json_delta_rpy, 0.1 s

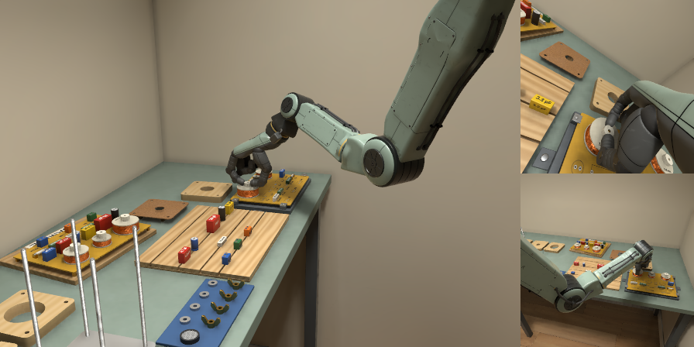R 635 -286 45, 6 0 -100, 100 -6 6, 5, tips 20 39 128, 25 71 130, 8 54 76, -14 52 67. Camera 57 906 503, 39 -87 -30, -91 -41 -1

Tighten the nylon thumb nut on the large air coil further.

{"arm": {"position": {"x": -1.0, "y": -0.2, "z": 0.0}, "rotation": {"roll": -0.1, "pitch": 0.1, "yaw": -4.0}, "grip": 0.00}}
